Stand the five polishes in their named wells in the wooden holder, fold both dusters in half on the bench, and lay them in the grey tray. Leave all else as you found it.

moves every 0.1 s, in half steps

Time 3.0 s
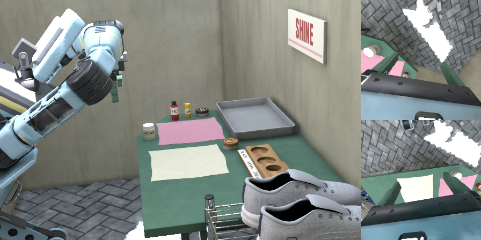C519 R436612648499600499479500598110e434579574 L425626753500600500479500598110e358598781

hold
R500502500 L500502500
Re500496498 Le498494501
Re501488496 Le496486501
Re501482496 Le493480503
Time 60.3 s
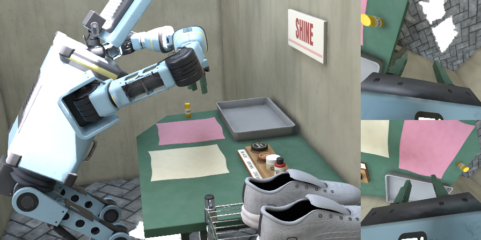C519 R506631708511599511438498579052e497585625 L493648797501600500465500593066e422599828

R470538600508486492500e510506578 L445502575500508502500
R470536600508484492500 L460500556500506500500
R470536600508484492500 L475500535500504500500
R470536600506484491500 L488500516
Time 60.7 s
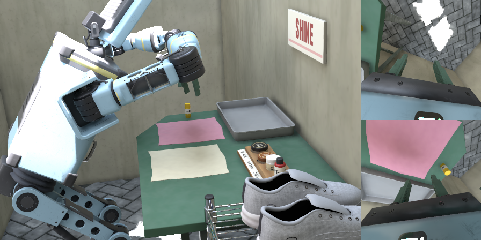C519 R500638727516597518430498572052e499587642 L484648809501600499469501595066e410601834

R470538602506484491500
R471536598509486490500
R472532590508486492500
R480522565506490493500
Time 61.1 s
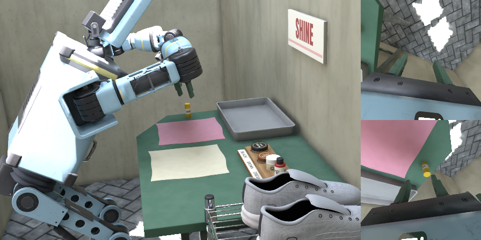C519 R492646751520595525422500563052e497591661 L483648810500600500469501595066e410601834

R488516542503494497500
R495506519
hold
hold
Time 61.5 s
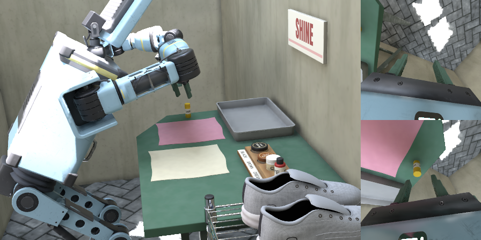C519 R490649756520594527420500561052e495593666 L483648810500600500469500595066e410601834

hold
hold
hold
R500500498
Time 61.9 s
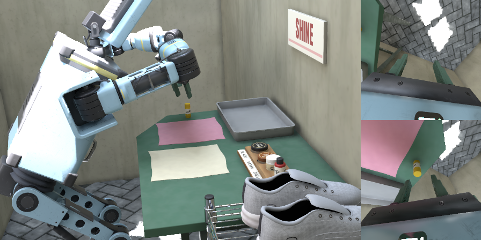C519 R491648756520594527420500561052e495593666 L483648810500600500469500595066e410601834

hold
hold
hold
R512512503
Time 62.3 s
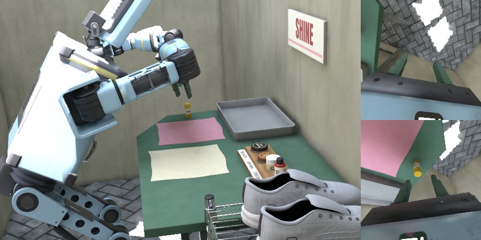C519 R491648756520594527420500561052e496593665 L483648810500600500469500595066e410601834

R519528507e501510504
R517546506
R511556505
R508554502
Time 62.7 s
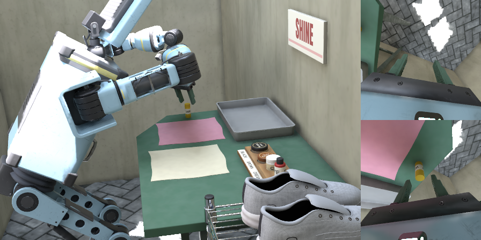C519 R494657757520594527420500561052e496597666 L483648810500600500469500595066e410601834

R502542500
R500522500
R498508500
R500500500
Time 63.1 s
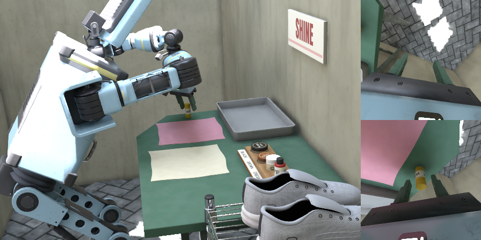C519 R494663757520594527420500561052e497600667 L483648810500600500469500595066e410601834

R500500500500500498466
hold
hold
hold
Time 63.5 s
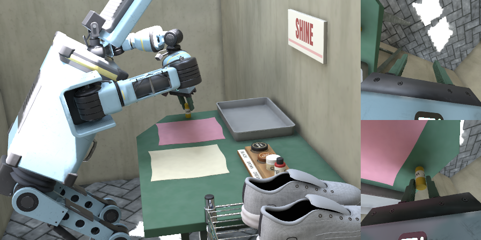C519 R494663757521594527420500561023e496600667 L483648810500600500469500595066e410601834

hold
hold
R500500500500500500492
hold
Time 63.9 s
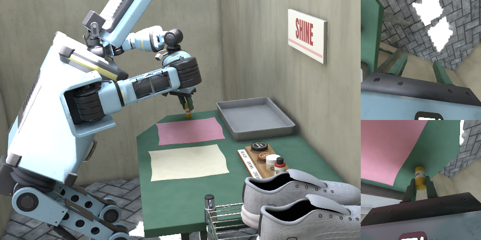C519 R494663757521594527420500561023e496600667 L483648810500600500469500595066e410601834

hold
hold
hold
R502484499
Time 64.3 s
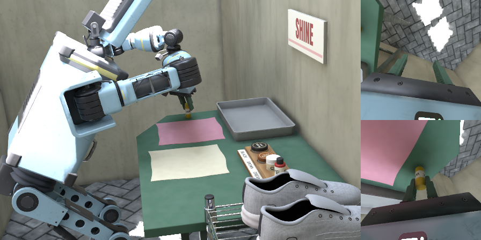C519 R494663757521594527420500561023e496600667 L483648810500600500469500595066e410601834

R506468491
R522466468
R538474443
R551482422
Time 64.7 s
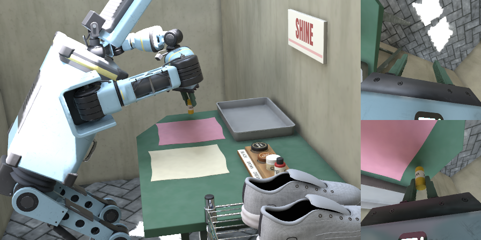C519 R497657753521594527420501561023e498597660 L483648810500600499469501595066e410601834

R558488413
R560490411
R556490419e505498417
R544492436e500492438
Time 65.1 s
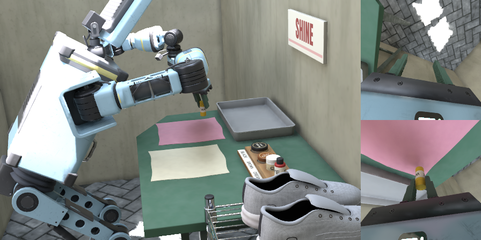C519 R512654733521594527420500561023e501597640 L483648810500600500469501595066e410601834

R526496459e499494463
R513496480e500500484
hold
hold
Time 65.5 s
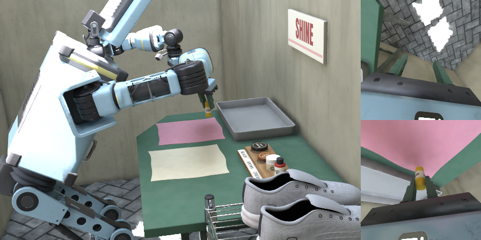C519 R515653727521594527420500560023e501596635 L483648810500600500469501595066e410600834

hold
hold
hold
B500498499
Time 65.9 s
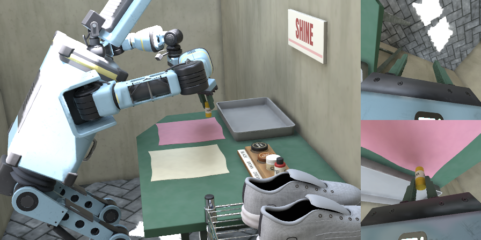C519 R515653727521594527420500561023e501596635 L483648810500600500469500595066e410600834

B498493495
B496486489
R501500496 B494479483
B493474478
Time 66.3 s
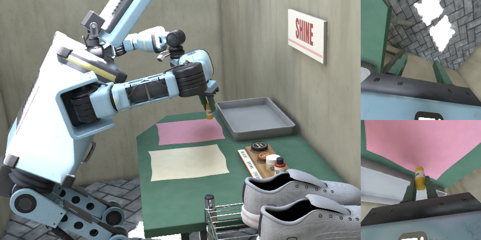C519 R517653718522594526422500563023e500596626 L487648802500600499472501596066e414600828

B492470475
B491467473
B491467473
B491468474
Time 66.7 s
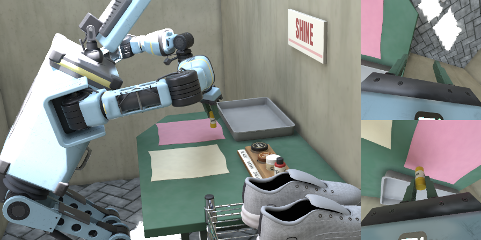C519 R519654696523594525427500568023e495596603 L495648782500600499479501598066e426600810

B492471476
B493475479
B495481484
B496487490
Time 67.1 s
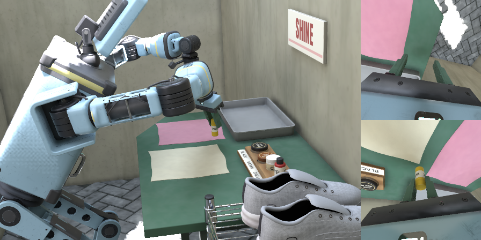C519 R519654674525594523432500573023e490596584 L501648761500600500485500599066e434600796

B498494495
hold
hold
hold
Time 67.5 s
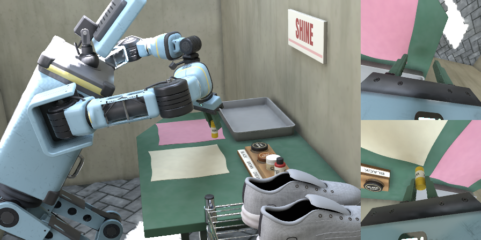C519 R519654670525594523433500574023e489596582 L502648757500600500487500599066e434600794

hold
hold
hold
hold
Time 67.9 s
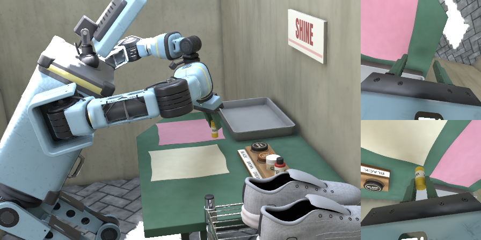C519 R519654670525594523433500574023e489596582 L502648757500600500487500599066e434600794

R505498489500504500500
R512494474500506500500
R522490450500512500500
R531486429500518500500
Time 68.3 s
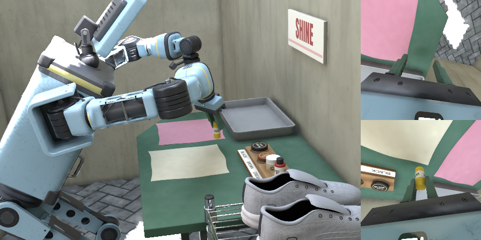C519 R522652664527594522436500577023e488596577 L502648757500600499487501599066e434600794

R539482415500524500500
R543480407500526500500
R545478406500526500500e476490447
R543480405500526500500e475490451
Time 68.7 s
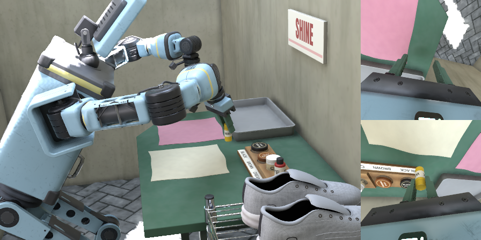C519 R531648645530594517451500587023e483595565 L502648757500600499487501599066e434600794

R543480403500528500500e476494455
R543480403500528500500
R543480405500526500500
R543482405500526500500
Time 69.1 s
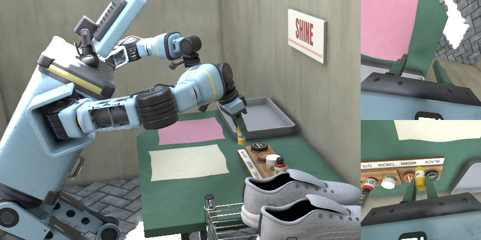C519 R541644625533594511470500595023e478595556 L502648757500600499487501599066e434600794

R543480405500526500500
R543480405498528500500
R543480403498528500500e487492485
R543480405500526500500e489492487
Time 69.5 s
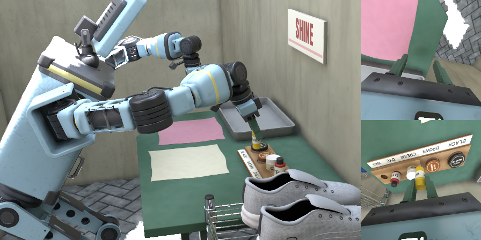C519 R549640607534594504487500599023e475595551 L502648757500600500487501599066e434600794

R543480405500526500500e492492492
R541482405500526500500
R542480403500526500500
R541484407500526500500
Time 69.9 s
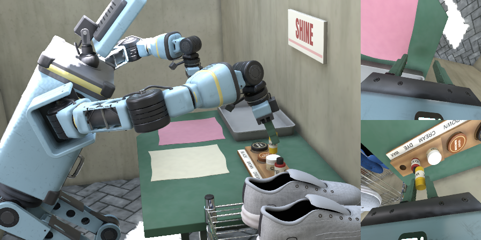C519 R560636584534594497509499600023e474594550 L502648757500600500487500599066e434600794

R536506418498528500500
R530532433498530500500
R520560458498526500500
R509574481500522498500
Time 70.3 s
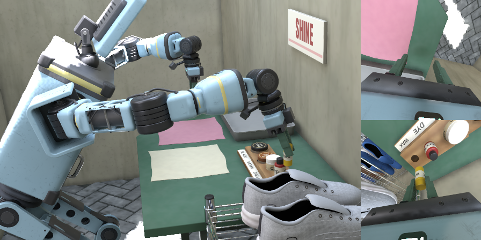C519 R567641569532594490530500596023e476597551 L502648757500600500487500599066e434600794

R501562496500516498500
R500540498500510500500
R500518500
hold
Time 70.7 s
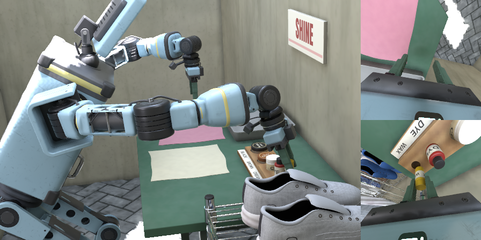C519 R567651569531594487538500593023e476601551 L502648757500600500487500599066e434600794

hold
hold
hold
hold
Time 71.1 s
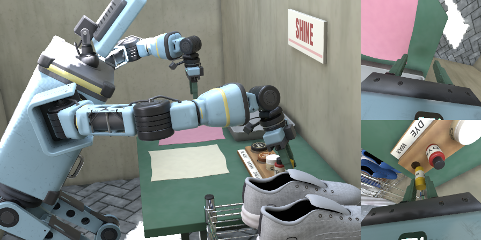C519 R567651569532594487537500593023e476601551 L502648757500600500487500599066e434600794

R500500502
hold
R500500502
hold
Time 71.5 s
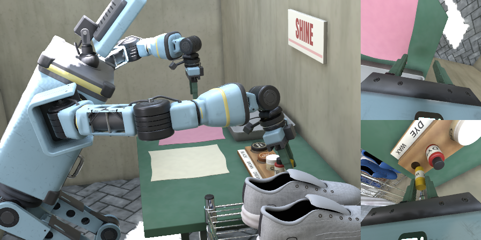C519 R567651569532594487537500593023e476601551 L502648757500600500487500599066e434600794

hold
R491508494
R484516488
R488526489
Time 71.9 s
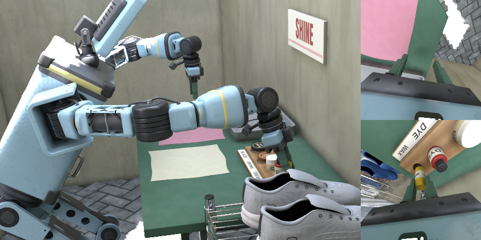C519 R565653568532594487537500593023e475601549 L502648757500600499487501599066e434600794

R497530497
R500532500
R500526500
R500516500
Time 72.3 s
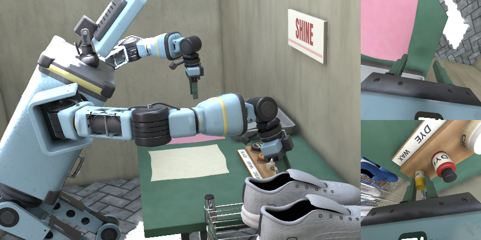C519 R565659567531594487537500593023e475604548 L502648757500600500487500599066e434600794

hold
hold
R500500500500500500513
hold
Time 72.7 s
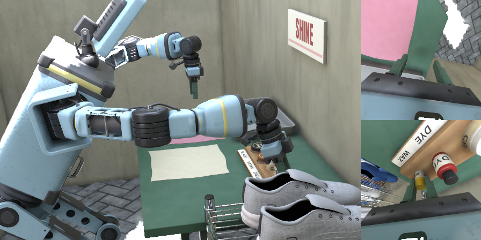C519 R565660567532594487537500593023e475604548 L502648757500600500487500599066e434600794

hold
hold
hold
hold
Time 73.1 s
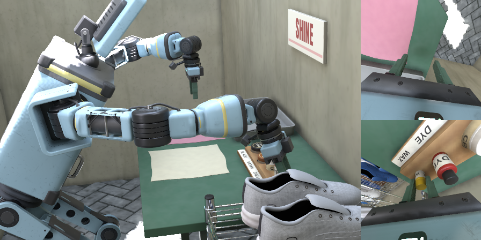C519 R565660567532594487537500593033e475604548 L502648757500600500487500599066e434600794

hold
hold
R500498500 L500500498500500500484
R500488500 L498500489500504500500
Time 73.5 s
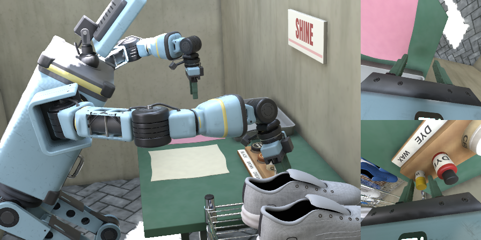C519 R565660567532594487537500593036e475604548 L502648757500600500487500599058e434600794

R500474500 L497502479500510500500
R498450501 L493504459500520500500
R495432503500502500500e497466503 L492506440500528500500
R483434510501508502500 L488506429500534500500
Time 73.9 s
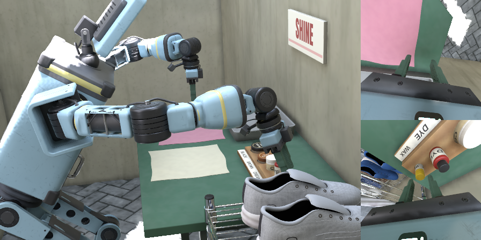C519 R565650568532594487538500593036e474600548 L501649748500600500500500600050e437600792

R469448519503512503514 L489506425500536500500
R452474530505520503500 L489506425500536500500e531492474
R440496537507526506500 L489506425500536500500
R433510542509530506500 L489506425500538500500
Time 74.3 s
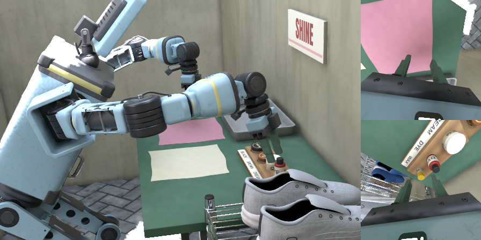C519 R555643573527595486550498586050e471596546 L499650732500600500527500596050e444599787

R433516542511530507500 L488508427500538500500
R432516543511530507500 L490506430498538500500
R432516543508530508500 L490506430498536500500
R435516542508528508500 L490506430500536500500e536498461
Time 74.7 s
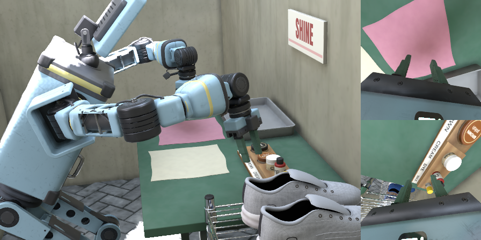C519 R542646581521597487567495574050e468597542 L497651719500600500550500586050e452600780

R435516542509528506500 L490506430500536500500e535496457
R433516542509530506500 L490506430500538500500e533496456
R432516543510530509500 L488506429500538500500e534498453
R434516544510530509500e493498494 L488506429500536500500e530500452
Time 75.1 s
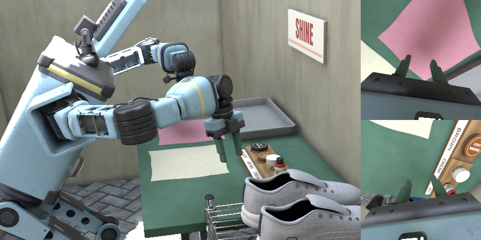C519 R527649590514599489581495558050e466598539 L495653703500600500572500569050e459599770

R435516542509530506500 L490506428500536500500e530500450
R434514544509530506500 L490506428500538500500
R434516544509530506500 L488506427500538500500
R434516544509530506500 L489506425500536500500
